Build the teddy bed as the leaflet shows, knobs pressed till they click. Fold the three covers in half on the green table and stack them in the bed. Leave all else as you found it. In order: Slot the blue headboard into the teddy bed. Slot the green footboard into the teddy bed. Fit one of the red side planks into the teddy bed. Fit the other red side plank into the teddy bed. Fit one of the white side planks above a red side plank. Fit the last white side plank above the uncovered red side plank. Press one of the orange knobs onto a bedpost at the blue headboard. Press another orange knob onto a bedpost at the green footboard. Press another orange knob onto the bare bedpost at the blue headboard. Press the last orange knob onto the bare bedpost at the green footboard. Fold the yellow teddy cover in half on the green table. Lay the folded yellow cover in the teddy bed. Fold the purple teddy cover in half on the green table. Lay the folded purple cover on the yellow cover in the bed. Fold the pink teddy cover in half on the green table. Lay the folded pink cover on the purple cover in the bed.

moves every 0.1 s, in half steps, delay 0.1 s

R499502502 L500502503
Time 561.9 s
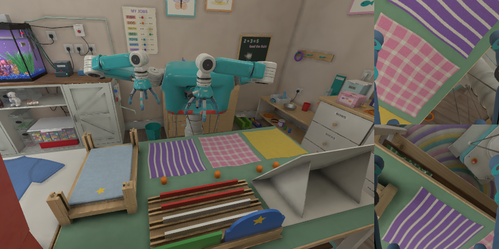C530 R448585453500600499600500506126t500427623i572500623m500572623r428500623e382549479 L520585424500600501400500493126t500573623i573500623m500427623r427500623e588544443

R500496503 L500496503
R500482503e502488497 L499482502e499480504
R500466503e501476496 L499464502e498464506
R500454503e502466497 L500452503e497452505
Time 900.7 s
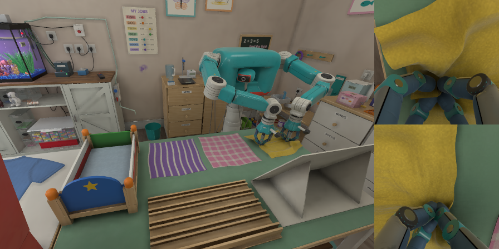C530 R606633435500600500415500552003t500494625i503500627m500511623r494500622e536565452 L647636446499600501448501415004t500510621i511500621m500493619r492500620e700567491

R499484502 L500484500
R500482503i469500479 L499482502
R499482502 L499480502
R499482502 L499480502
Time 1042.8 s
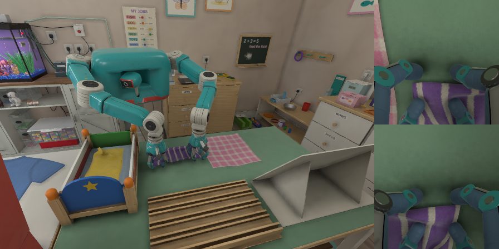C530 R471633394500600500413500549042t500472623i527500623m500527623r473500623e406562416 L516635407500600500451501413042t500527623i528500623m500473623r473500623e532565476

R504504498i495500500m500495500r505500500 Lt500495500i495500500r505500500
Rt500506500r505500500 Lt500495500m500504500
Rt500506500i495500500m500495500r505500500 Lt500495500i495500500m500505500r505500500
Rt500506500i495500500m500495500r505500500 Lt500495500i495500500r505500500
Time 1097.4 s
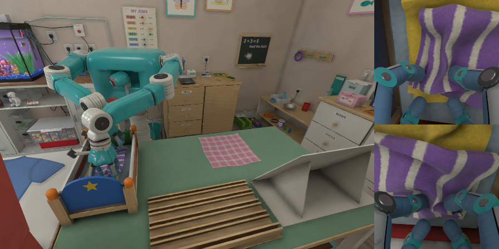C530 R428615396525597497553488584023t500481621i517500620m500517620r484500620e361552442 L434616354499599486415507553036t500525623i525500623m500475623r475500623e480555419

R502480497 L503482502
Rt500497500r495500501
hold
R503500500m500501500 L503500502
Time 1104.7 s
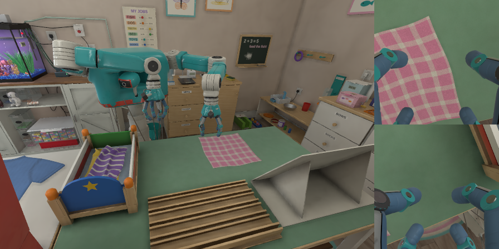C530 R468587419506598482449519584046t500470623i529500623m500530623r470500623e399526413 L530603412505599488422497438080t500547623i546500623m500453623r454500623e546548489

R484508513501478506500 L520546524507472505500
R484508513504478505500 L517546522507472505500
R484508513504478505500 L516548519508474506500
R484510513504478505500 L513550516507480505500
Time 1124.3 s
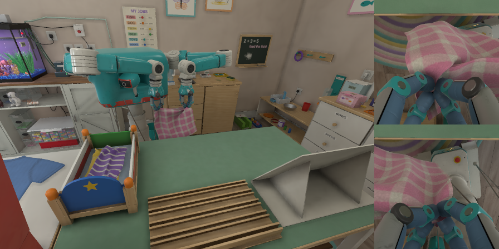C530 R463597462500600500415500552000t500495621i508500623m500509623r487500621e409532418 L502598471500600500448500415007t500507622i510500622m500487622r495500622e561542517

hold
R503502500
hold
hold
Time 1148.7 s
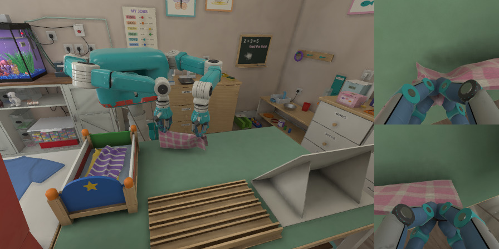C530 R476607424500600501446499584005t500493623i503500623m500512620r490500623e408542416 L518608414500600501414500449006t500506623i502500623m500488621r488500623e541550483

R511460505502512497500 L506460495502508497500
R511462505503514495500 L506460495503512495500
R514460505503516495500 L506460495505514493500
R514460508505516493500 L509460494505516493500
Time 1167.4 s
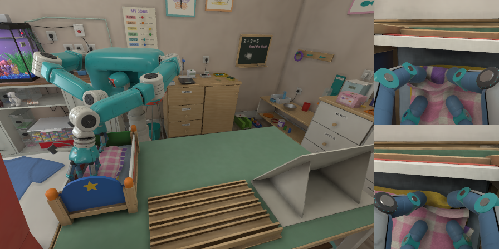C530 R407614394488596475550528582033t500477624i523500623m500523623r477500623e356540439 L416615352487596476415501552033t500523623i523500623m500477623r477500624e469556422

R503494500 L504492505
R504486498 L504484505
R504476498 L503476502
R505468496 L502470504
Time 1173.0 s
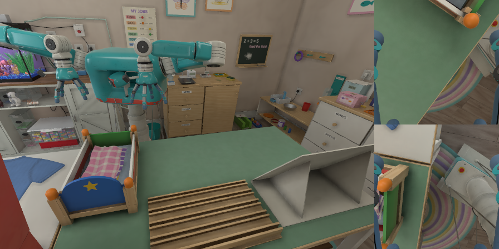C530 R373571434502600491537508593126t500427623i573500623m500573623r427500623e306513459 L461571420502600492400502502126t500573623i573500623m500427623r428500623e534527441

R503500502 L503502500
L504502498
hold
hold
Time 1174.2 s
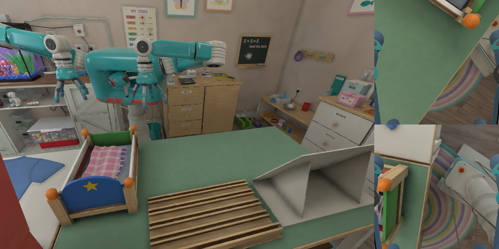C530 R373571435502600491537508593126t500427623i573500623m500573623r427500623e306513459 L461571420502600492400502502126t500573623i573500623m500427623r428500623e534527440

hold
hold
hold
hold
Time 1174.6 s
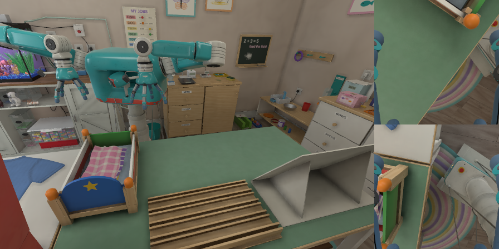C530 R373571435502600491537508593126t500427623i573500623m500573623r427500623e306513459 L461571420502600492400502502126t500573623i573500623m500427623r428500623e534527440

hold
hold
hold
hold
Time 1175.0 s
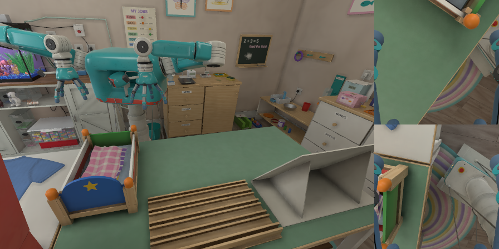C530 R373571435502600491537508593126t500427623i573500623m500573623r427500623e306513459 L461571420502600492400502502126t500573623i573500623m500427623r428500623e534527440

done
